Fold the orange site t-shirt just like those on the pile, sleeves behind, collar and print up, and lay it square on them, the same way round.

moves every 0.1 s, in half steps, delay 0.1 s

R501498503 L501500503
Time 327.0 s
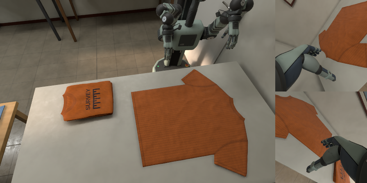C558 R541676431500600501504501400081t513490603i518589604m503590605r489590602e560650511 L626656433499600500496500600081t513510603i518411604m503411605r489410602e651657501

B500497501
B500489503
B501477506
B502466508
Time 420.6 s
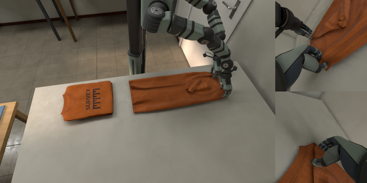C558 R641726386500600500517500401048t512509605i518569606m503570605r489570602e585635420 L637729429500600500483500598023t513475603i518440605m503438605r489438603e618646512

Lt500515502i500492501
L498506503t500514501i500496500m500497500
Lt500512500i500499500
Lt500510500i500501500
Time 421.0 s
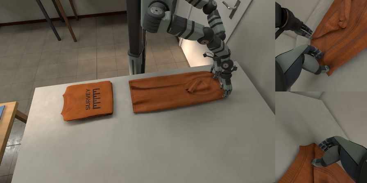C558 R641726386500600500517500401048t512509605i518569606m503570605r489570602e585635420 L637729428500600500483500599041t513487604i518433605m503433605r489433602e618645512

Lm500501500
L498506503
Lt500497501i500502500m500502500r500502500
L497506501t501487499i500506499m500503499r500506500
Lt502474495i500513497m500506498
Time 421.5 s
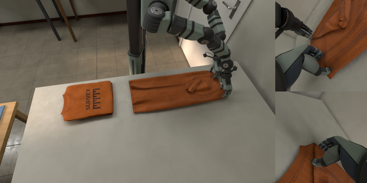C558 R641726386500600500517500401048t512509605i518569606m503570605r489570602e585635420 L637729428500600500483500599043t512491604i518435605m503435605r489434602e618645511

Lt503465490i500518496m500509498
Lt502476493i500512497r500505500
Lt500494499i500505500m500506500r500507500
L497502501t500502502i500502501m500503501r500505500
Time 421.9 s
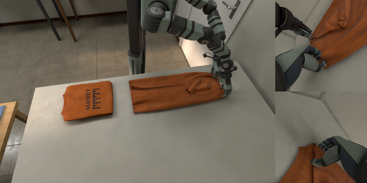C558 R642726386500600500517500401048t512509605i518569606m503570605r489570602e585635420 L637730428500600500483500599006t514464599i518449603m503442603r489441603e618646511

L497504501t499508503i500497501m500499501r500499500
L499504502t499515504i500491502m500495502r500494500
L499504502t499517503i500489501m500494501r500493500
Lt499517503i500489501m500494501
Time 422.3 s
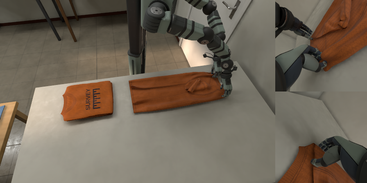C558 R641726386500600500517500401048t512509605i518569606m503570605r489570602e585635420 L637729428500600499483501598017t514472602i518445605m503441605r489440603e618646511

Lt499515502i500492501m500496501
Lt499513502i500494501m500497501
Lt499511501
Li500498500
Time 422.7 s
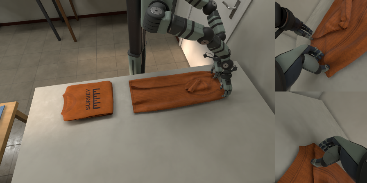C558 R641726386500600500517500401048t512509605i518569606m503570605r489570602e585635420 L637729427500600500483500598035t513484605i518435606m503437605r489437603e618645511

L498508503i500499500
L498506503t500499500i500504500m500502500r500502500
L496506503t500494499i500504499r500505500
Lt501480496i500511498m500506499
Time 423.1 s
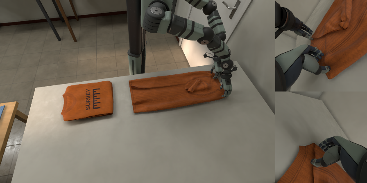C558 R641726386500600500517500401048t512509605i518569606m503570605r489570602e585635420 L637729427500600500483500598035t513485604i518436606m503438605r489438603e618645510

Lt503468489i499517495m500509497
L497506501t503472490i499515496m500509497r500503500
L498504499t501488496i500508498m500506499r500505500
L498502499t500496499i500504499r500504500
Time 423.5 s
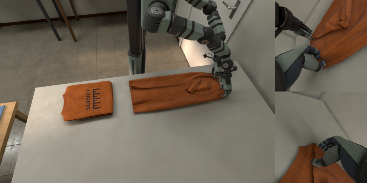C558 R642726386500600500517500401048t512509605i518569606m503570605r489570602e585635420 L637730427500600500483500598002t514462599i517448603m503446603r489443603e618646510

L497504501t500504502i500500501m500500501r500500499
L497506501t499514505i500495502m500496502r500496500
L498506499t498517505i501493502m500495502
Li501494502m500496502r500499500
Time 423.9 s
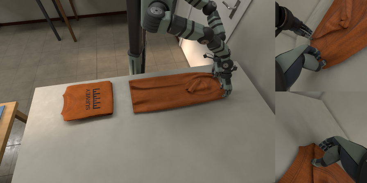C558 R641726386500600500517500401048t512509605i518569606m503570605r489570602e585635420 L637730427500600499483501598008t514468602i517448604m503446604r489443602e617646509

L497508501t499513503i501495502
Lt499512502
L498508503t499511502
L498508503t500503501i500499500r500503500
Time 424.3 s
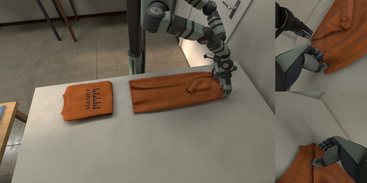C558 R641726386500600500517500401048t512509605i518569606m503570605r489570602e585635420 L637729426500600499483501598020t513476604i518444605m503443605r489443602e617646509

Lt501493499i499504499m500502499r500506500
L498508503t501485496i499508498m500505499
L496506503t502479493i499511497m500506498
Lt501484495
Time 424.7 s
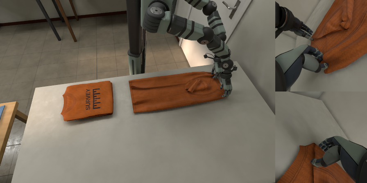C558 R641726386500600500517500401048t512509605i518569606m503570605r489570602e585635420 L637729426500600500483500598009t513469602i517449604m503446604r489448602e617646508

L497504501t501494499i500504499r500502500
L497504501t501494498i500505499m500502500
L498506499r500503500
Lt500497499i500504499
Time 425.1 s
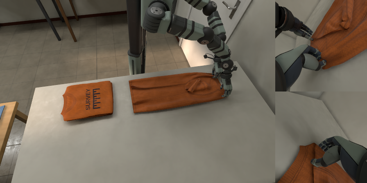C558 R641726386500600500517500401048t512509605i518569606m503570605r489570602e585635420 L637729426500600500483500598002t514464601i517450604m503448604r489450602e617646508

L498506499t500499500i500502499
L498506499t501490496i500508497m501504499r500502500
L499506497t503478488i500515494m501507497
L497506496t504472482i499519491m501509496
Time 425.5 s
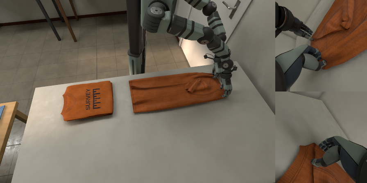C558 R641726386500600500517500401048t512509605i518569606m503570605r489570602e585635420 L637729425500600500483500598002t514464601i518451604m503450604r489452603e617646507

L497506496t504472482
L497506496t503472482m500509496
L497506496t503471482i497520491m500510496r500501499
Lr500502499
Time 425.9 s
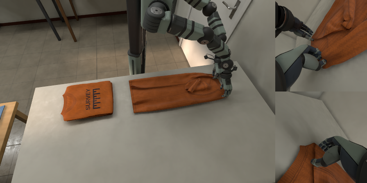C558 R641726386500600500517500401048t512509605i518569606m503570605r489570602e585635420 L638729424500600500483500598001t515464601i519451604m504450604r489452603e616646506

hold
L497506501i498521490m500511496r501502500
Lt504470481i498522490
hold
Lr500502500
L496506503t504469480i498522489m500511495
Lr500502500
Li498523489
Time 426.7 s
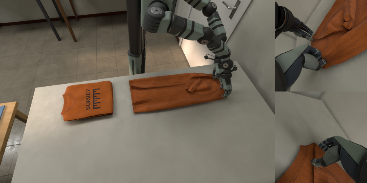C558 R641726386500600500517500401048t512509605i518569606m503570605r489570602e585635420 L638729423500600499483501599000t514464602i517451605m502452604r490455603e616646506

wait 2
Lt504468480m502511495r500502499
Rt500502500i500498500m500497500r500498500
R497500498t501506500i500497500m500498500
R499502497t500501500i500499500m500499500r500499500 Lt504468479
R500504496m500499500r500499500 L497506501i499524488
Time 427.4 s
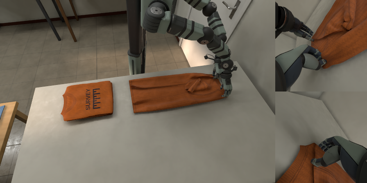C558 R642726386500600500517500401043t513512605i518567606m503568605r489569602e584636420 L638729423500600499483501599000t514464602i518451605m503452605r489456602e616646506

R500506496
R499506493
R498506495 Li499524488
R500502496
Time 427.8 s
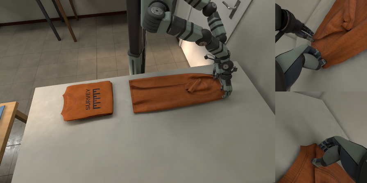C558 R642727385500600500517500401044t513511605i518568606m503568605r489568602e583640421 L638729423500600500483500599000t514464602i517451605m504452605r489456602e616646506

R498500499
R497498498501500498500
hold
hold
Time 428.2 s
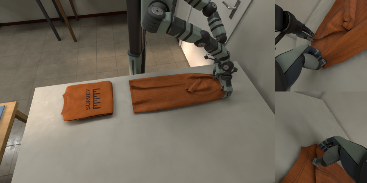C558 R643728384500600500517500401044t512511605i518568606m503568605r489568602e583640421 L638729423500600500483501598000t514464602i518451605m504452605r489456602e616646506

R496498500
R496500500
R496502500
R496504500
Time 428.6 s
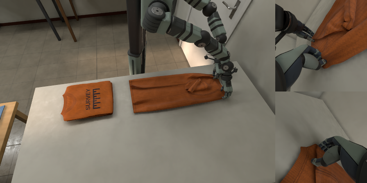C558 R643728384501600500517500401044t512511605i518568606m503568605r489568602e583641421 L638729423500600500483501598000t514464602i518451605m504452605r489456602e616646506

R495506502
R496506503
R496506500
R496506500
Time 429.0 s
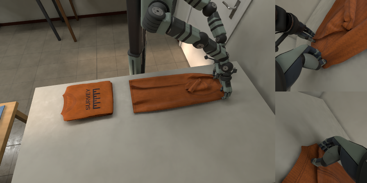C558 R643730384501600500517500401044t512511605i518568606m503567605r489568602e581645422 L638729423500600500483501598000t514464602i518451605m504452605r489456602e616646506

R496506500
R495506502m501501501
R495506502502500501500t500501500
hold
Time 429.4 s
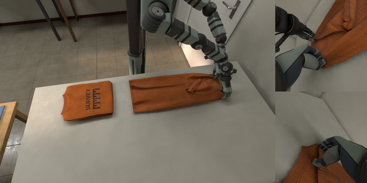C558 R643730384501600500517500401044t512510605i518568606m503567605r489568602e580647423 L638729423500600500483501598000t514464602i518451605m504452605r489456602e616646506

hold
hold
Rm501502501
Rt501501500
hold
Rm500503502
Rt501502500
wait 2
Rt500502500i500499500m500500501r500498500
R494506503t500504500i500498500m500499500r500496500
Rt500510499i500494500m500497500r500494500
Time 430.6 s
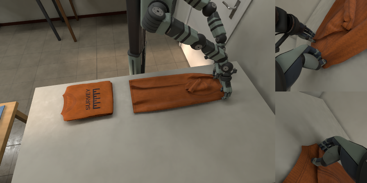C558 R643730384500600500517499401042t513513605i518567606m503567605r489567602e580647423 L638729423500600499483501598000t514464602i518451605m504452605r489456602e616646505

R493506505t501516497i500491499m500495499r500495500
R493506505t501516497i500491499m500494500r500495500
R494506503t501510498i500493499m500495500r500494500
R494506503t500502500i500497499r500494500
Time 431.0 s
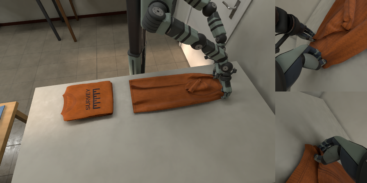C558 R643731385500600500517500401019t514528602i518558605m503560604r489560602e580647423 L638729423500600500483501598000t514464602i518451605m504452605r489456602e616646506

R493506505t500498501i500499500m500498501r500495500
Rm500498501r500496500
R493506505t500497501i500501500m500500501r500499500
R493506505t499493501i500503500m500503501r500503500
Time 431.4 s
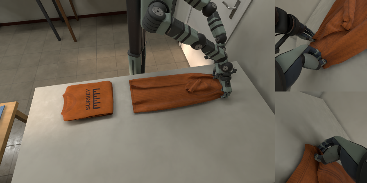C558 R643731385501600500517500401019t513526603i518557605m503558604r489556603e580647424 L638729423500600500483501598000t514464602i518451605m504452605r489456602e616646506

R493506505t499491501i500504500m500504501r500506500
R493506505t499494501i500502501m500502501r500504500
R493506505t500495501m500502502
R493508505
